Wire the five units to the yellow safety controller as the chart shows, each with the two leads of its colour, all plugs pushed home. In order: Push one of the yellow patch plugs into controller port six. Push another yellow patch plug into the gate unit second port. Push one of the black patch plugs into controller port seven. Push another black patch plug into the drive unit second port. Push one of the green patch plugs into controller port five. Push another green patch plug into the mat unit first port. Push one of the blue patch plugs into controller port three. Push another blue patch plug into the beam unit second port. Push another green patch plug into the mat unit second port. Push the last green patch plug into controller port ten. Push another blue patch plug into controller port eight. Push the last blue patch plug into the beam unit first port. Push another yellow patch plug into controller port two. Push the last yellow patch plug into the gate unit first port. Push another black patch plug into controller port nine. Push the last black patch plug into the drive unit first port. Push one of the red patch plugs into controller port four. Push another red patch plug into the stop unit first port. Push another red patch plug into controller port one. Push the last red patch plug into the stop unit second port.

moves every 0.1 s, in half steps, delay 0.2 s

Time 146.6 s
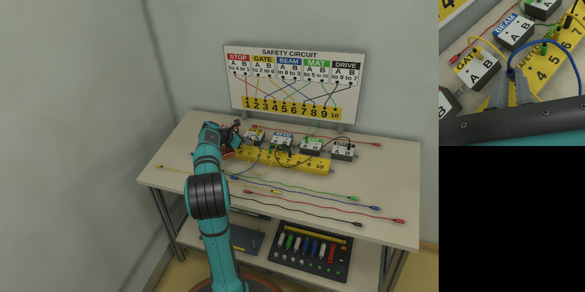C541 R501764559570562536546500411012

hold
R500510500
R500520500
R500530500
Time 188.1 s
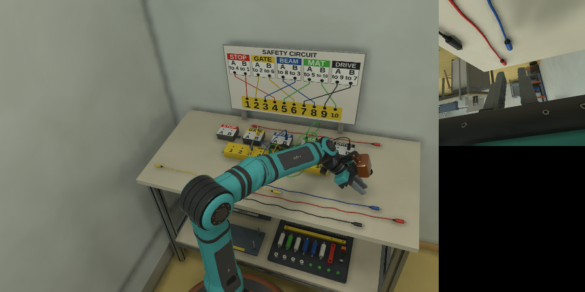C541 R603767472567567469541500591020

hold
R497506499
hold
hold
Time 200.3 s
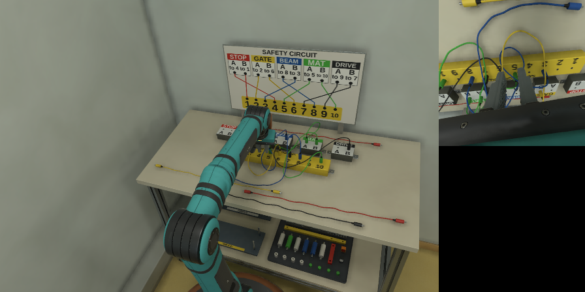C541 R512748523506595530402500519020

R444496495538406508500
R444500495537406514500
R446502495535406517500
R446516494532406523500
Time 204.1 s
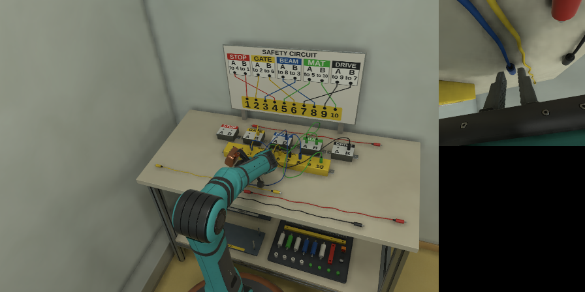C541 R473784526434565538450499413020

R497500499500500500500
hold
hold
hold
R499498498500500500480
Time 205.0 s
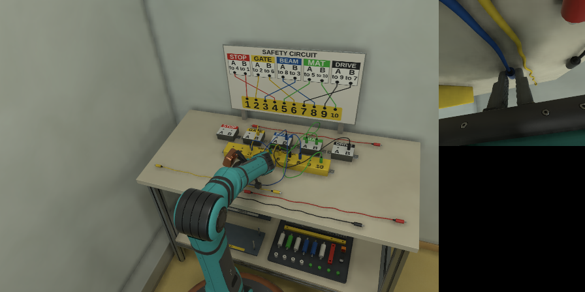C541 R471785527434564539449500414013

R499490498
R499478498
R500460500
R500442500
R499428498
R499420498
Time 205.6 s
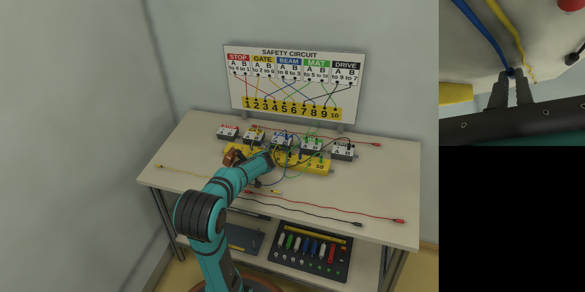C541 R471783527434564539449500414013

R499414498
R502406499
R504400502499500498500
R516398511494496490500
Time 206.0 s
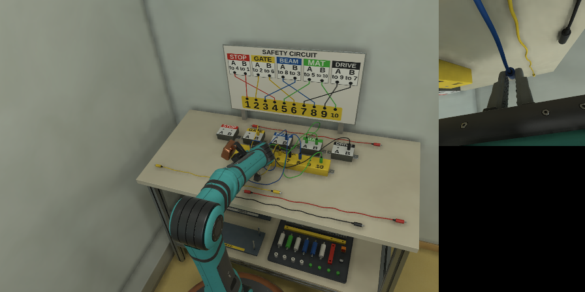C541 R471772527434564539449500414013

R536398530487490478500
R564412551480484461500
R595432575472476442500
R617456592469472428500
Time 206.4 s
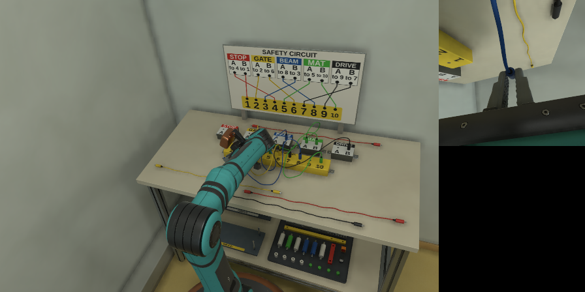C541 R473757528436568536451500413013

R629474603465470417500
R637488610467468412500
R638494611472468408500
R639496613476466407500
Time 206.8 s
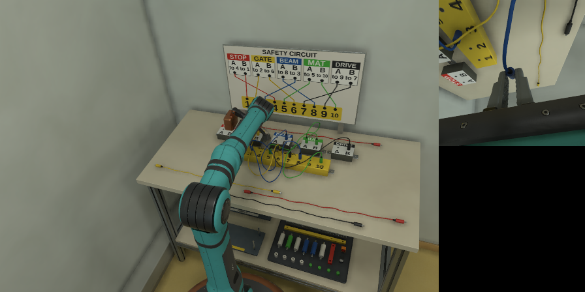C541 R489748541459590517463500407013

R640498613480466404500
R635504610484466403500
R629516604488466402500
R611534590494468410500
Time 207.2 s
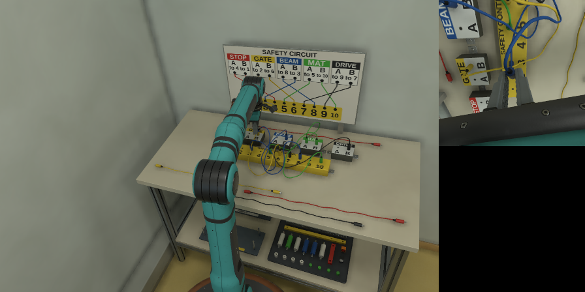C541 R510748558504600499480500402013

R585556571497472422500
R556570546500478440500
R529574525500484460500
R512564510500490478500
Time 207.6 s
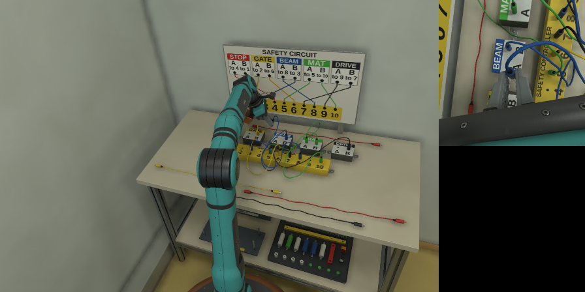C541 R529752573549587498496500400013

R504546502
R500528498
hold
hold
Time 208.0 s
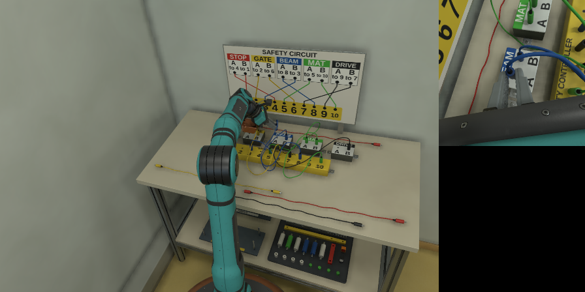C541 R532762576564577502503500400013

hold
hold
R502514498
R502530498
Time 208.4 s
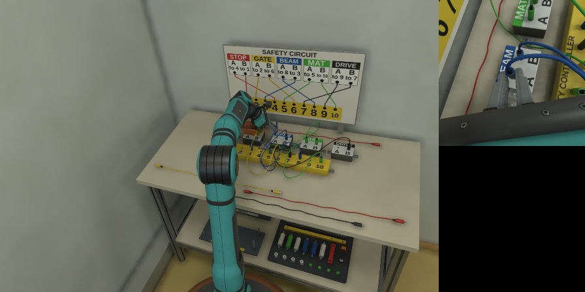C541 R532764576564577502503500400013

R502540498
R502538498
R500532498
R500526498
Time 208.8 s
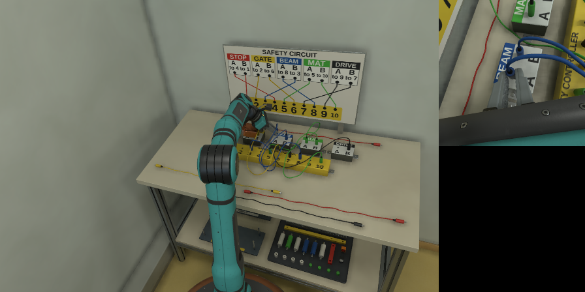C541 R533769576564577502503500400013

R500526498
R500526498
R500526498
R500526498
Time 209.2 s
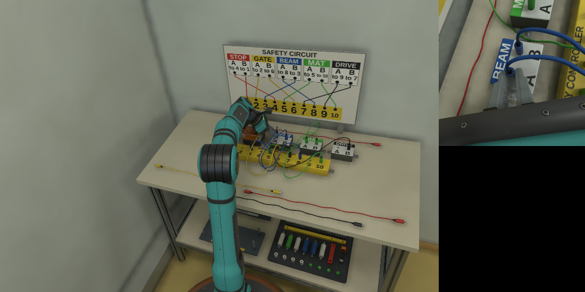C541 R533772576564577502503500400013

hold
hold
hold
R500506498
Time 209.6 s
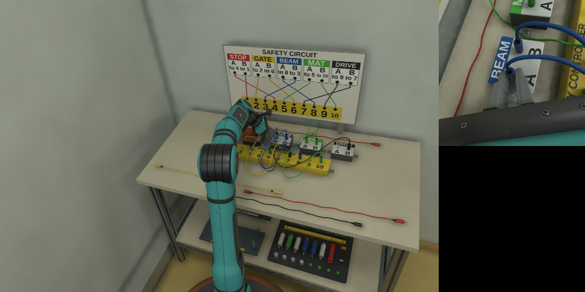C541 R533775576565576502503500400013

R500498498500500504510
R500496498500500504507
hold
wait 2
R498494498
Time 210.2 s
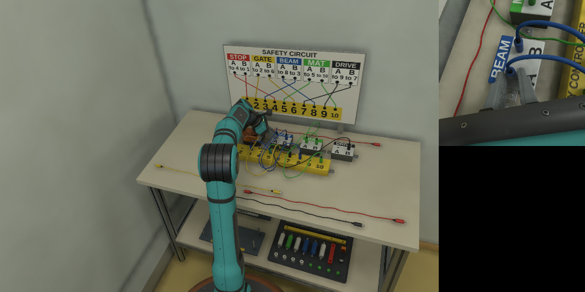C541 R533775576564576502503500400020

R494488498
R484476497
R472462497
R460446497
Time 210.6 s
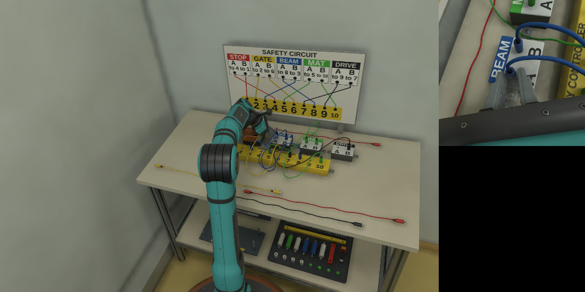C541 R532774576564577502503500400020

R454432496
R460420497
R468412497
R474412495500502502500
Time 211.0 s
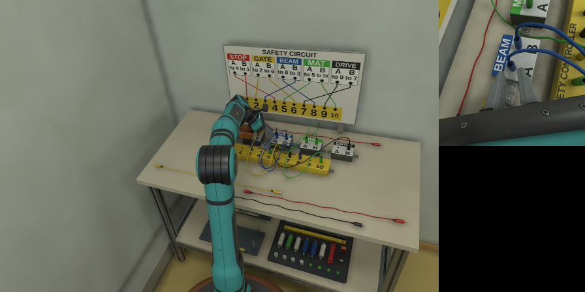C541 R527768576564577502503500400020

R474416495500502506500
R452430488500504514500
R424444484499506526500
R387464475501510538500
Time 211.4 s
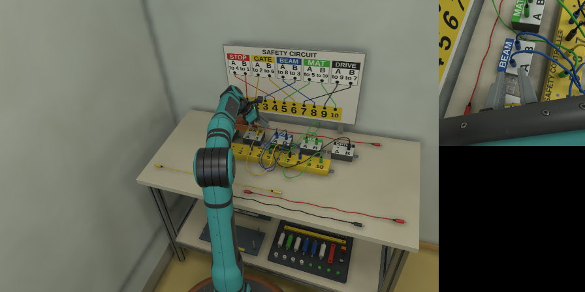C541 R522755576563577502503500400020

R358480470501514548500
R340492467502516554500
R330496466503516558500
R327496464504516560500
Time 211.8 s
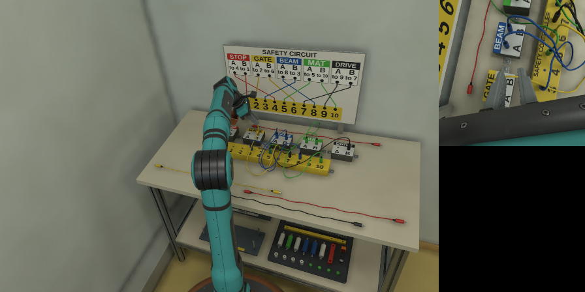C541 R511748574553585500500500400020

R326496462506516562500
R324498462507516562500
R325498463506516562500
R324498463507516562500
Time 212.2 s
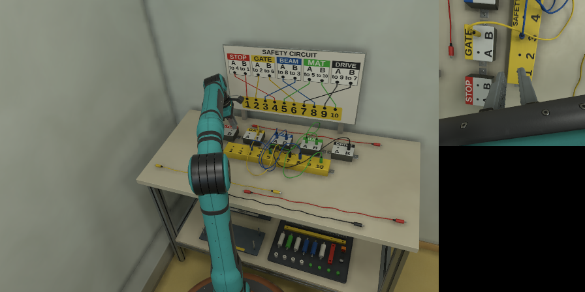C541 R482747568522597499490501400020

R325498464509516561500
R326498464512516561500
R326496463513516561500
R325500463515516560500
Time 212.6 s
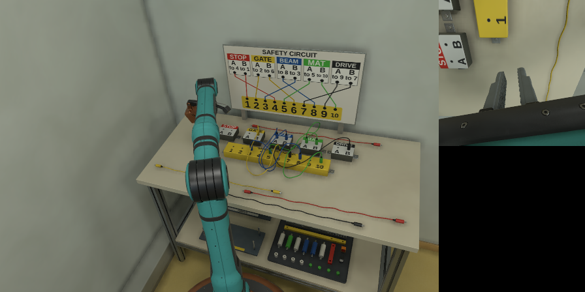C541 R459748564495600501483500401020

R325506462516516560500
R326522463517518560500
R333538465518518559500
R353562468519516557500
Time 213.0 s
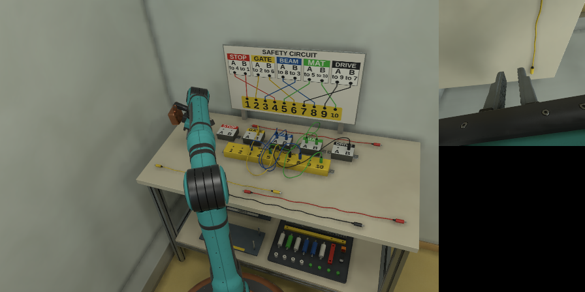C541 R432748558466594509475500403020

R378580472519516553500
R417594480515512544500
R450598486512510532500
R478592493508508521500
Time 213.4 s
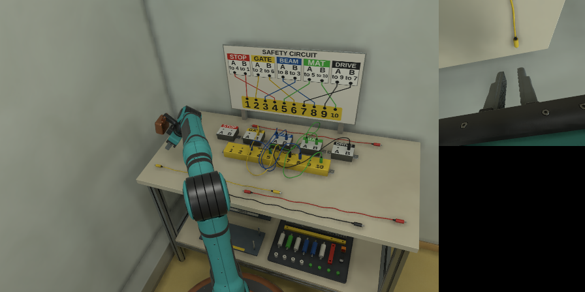C541 R404756553439576523466500406020

R491580495
R498556496502502506500
R500534496
hold
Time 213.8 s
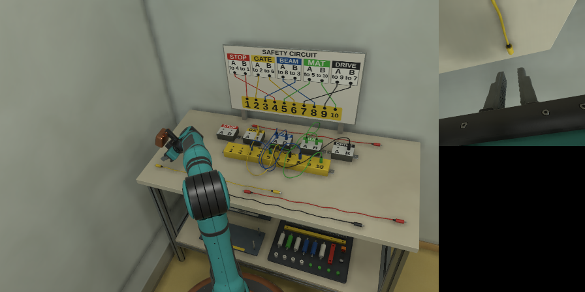C541 R398770552430565529461500408020

hold
hold
hold
hold
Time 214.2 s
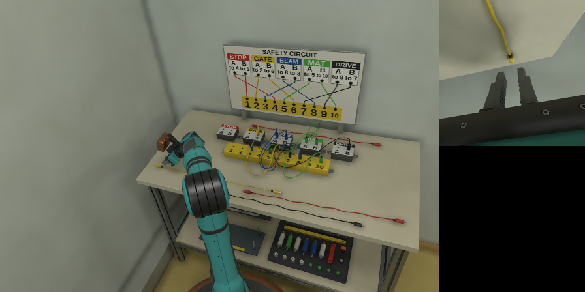C541 R398775552429564530461500408020

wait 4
R499500498
R496502500
R486512504
R476520510500502500500
R463534515
R454540519
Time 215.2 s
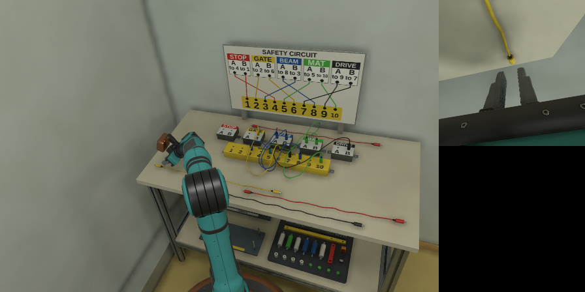C541 R397775552429564530461500408020

R451542518
R457536516
R470526511
R481514506
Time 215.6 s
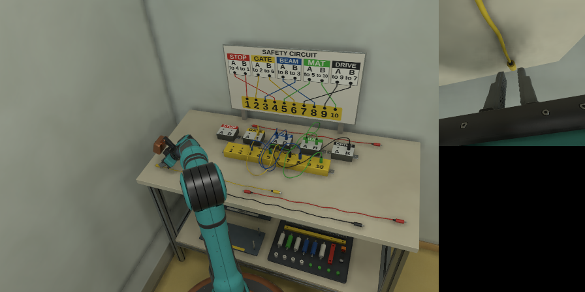C541 R390781555430564530461500408020

R490506502
hold
hold
hold
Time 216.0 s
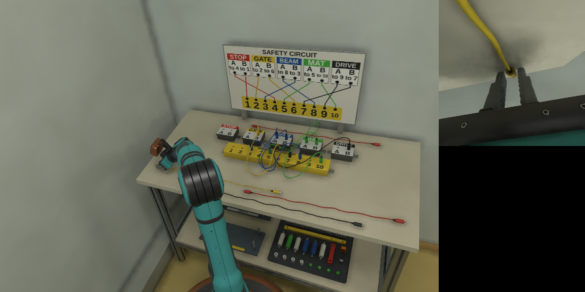C541 R386785557430564530461500408020

R501496497500500500480
hold
hold
hold
hold
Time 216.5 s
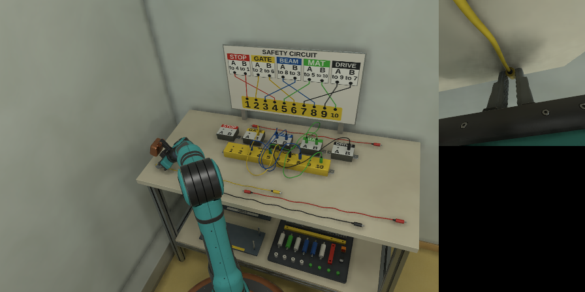C541 R386785557430564530461500408012

R503494497
R508490494
R518478490
R529466486
R540452481
R545440478
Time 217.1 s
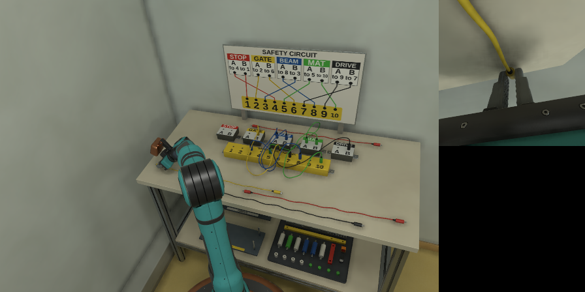C541 R387784556430564530461500408012

R540428481
R531418487
R518408490
R513402494
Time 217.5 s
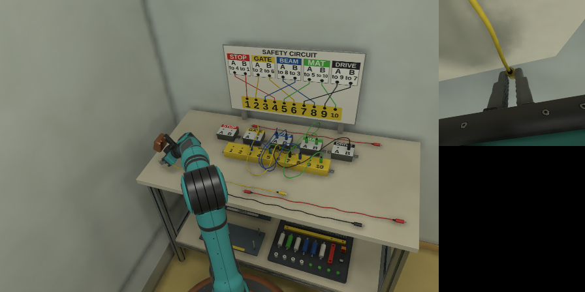C541 R394775553430564530461500408012

R518398497498498494500
R531398502495496489500
R563408506491494473500
R597422509486490460500
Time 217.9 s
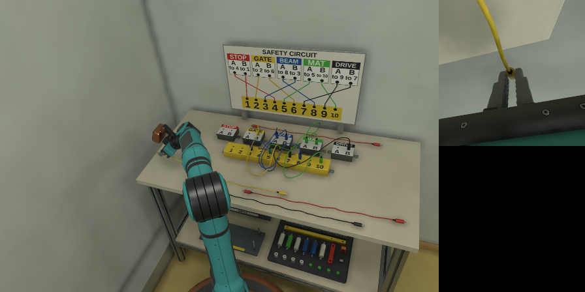C541 R396760553430565529461500408012

R631442513480488446500
R657462516476486434500
R669480518475486428500
R676490519476484424500
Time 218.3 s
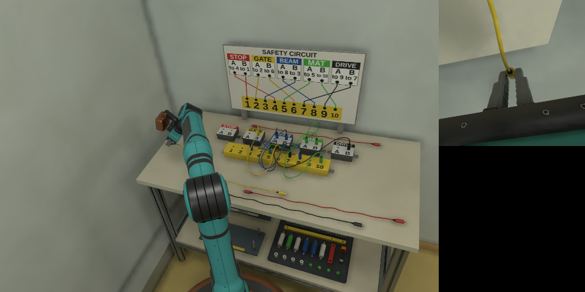C541 R407750554440577522465500406012

R676494518476484421500
R679496519478484421500
R678498519482484420500
R678498519484482420500
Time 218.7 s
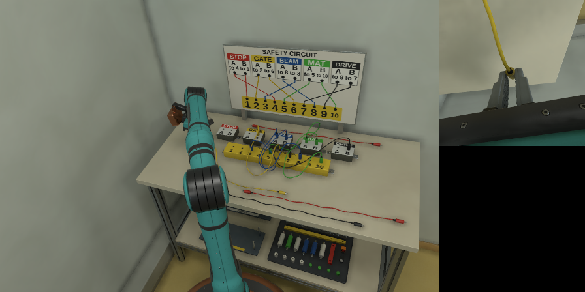C541 R436748558477597506474500403012

R677498518486482421500
R674502519486482421500
R664514517488484421500
R648528515490484423500
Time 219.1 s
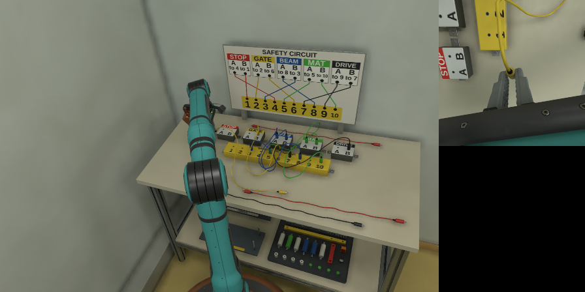C541 R460748560512599498482501402012

R617550512493484432500
R584566508495486444500
R549572503496490462500
R522568500498494478500
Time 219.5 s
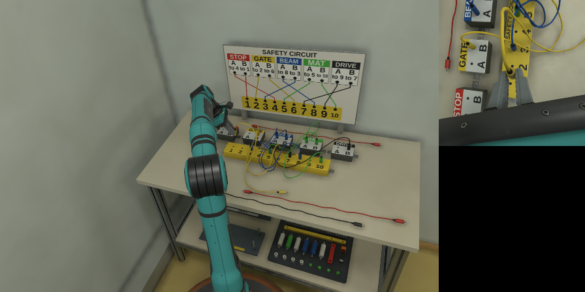C541 R485753563553585495491500400012

R508552499
R502534498500498496500
hold
hold
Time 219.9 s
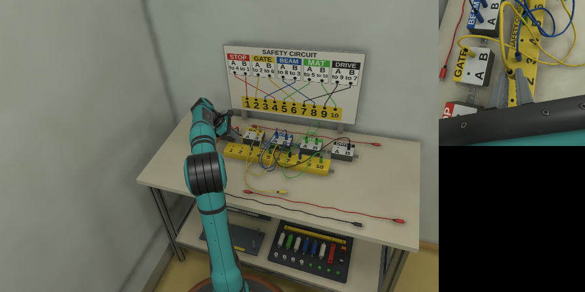C541 R490762564564577496494500400012

hold
hold
R502516498500500496500
R502532498500500492500
R502540498499500490500
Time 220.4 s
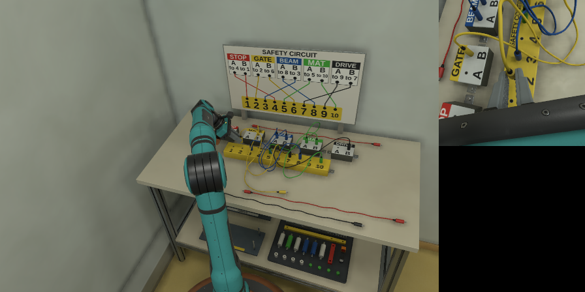C541 R490764564564577496494500400012

R502536498
R502528498
R502522498
R502516498
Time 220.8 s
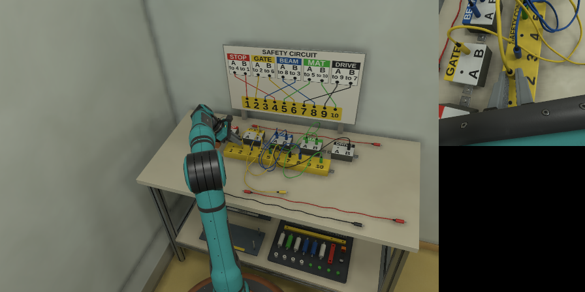C541 R490769564567574496494500400012

R500512498
hold
R502506498
hold
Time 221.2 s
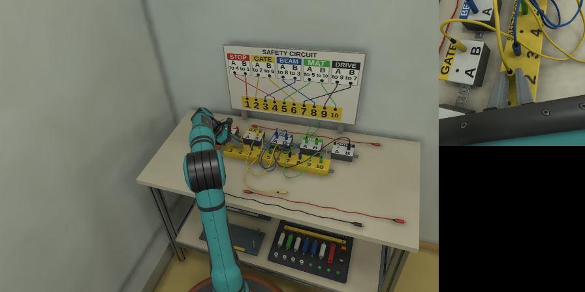C541 R490772564568573496494500400012

hold
R502510498
R502516498
R502522498
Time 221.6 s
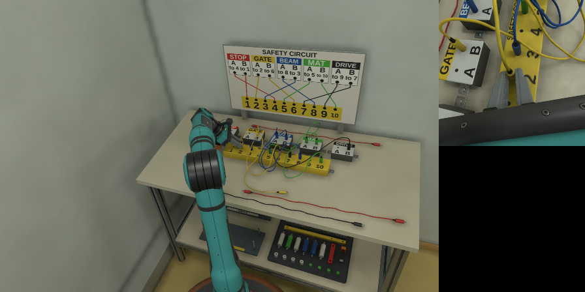C541 R490773564568573496494500400012

R502524498
hold
hold
hold
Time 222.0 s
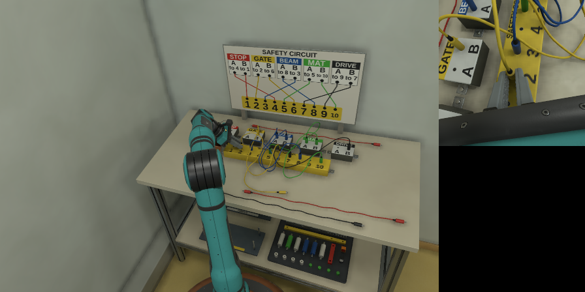C541 R490774564569573496494500400013

R502506498
R502498498500500504510
R502496498500500504508
hold
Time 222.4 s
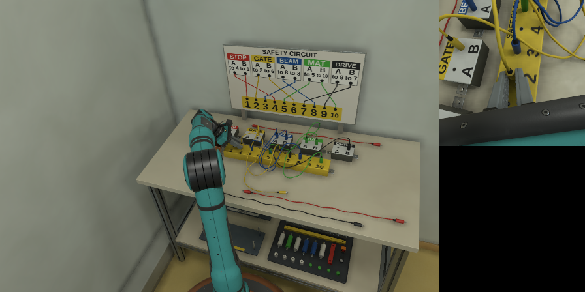C541 R490774564569572496494500400012

hold
R500492496
R500492498
R496486498
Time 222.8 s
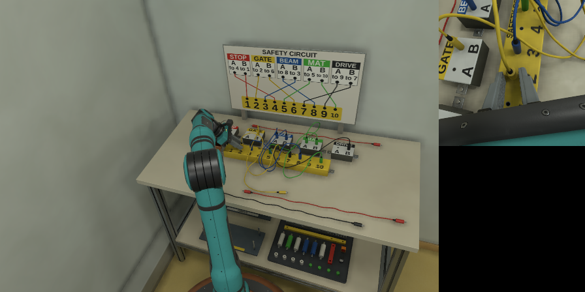C541 R490774564568573496494500400022

R490470499
R484452499
R478432499
R476416497
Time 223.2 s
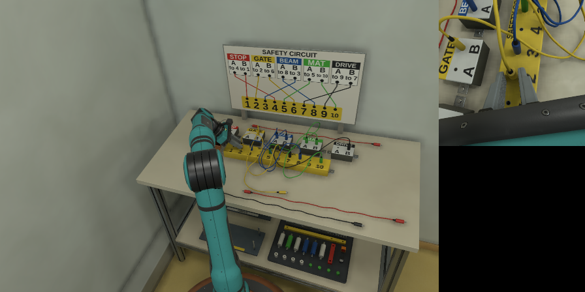C541 R489773564568574496494500400020

R480408499
R486406497
R496412492500508504500
R503422486502518508500
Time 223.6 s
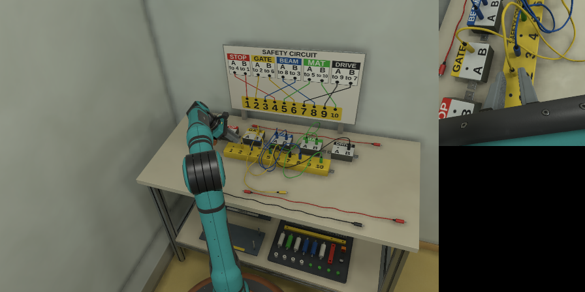C541 R486762564568574496494500400020

R514444471503536518500
R520464458506554526500
R527480446510570533500
R530490439514582538500
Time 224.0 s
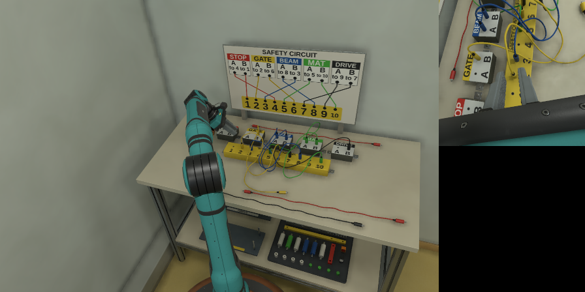C541 R485751563565575493490500401020

R531494436520588538500
R532496434525590537500
R531496434529592534500
R532496433534592532500
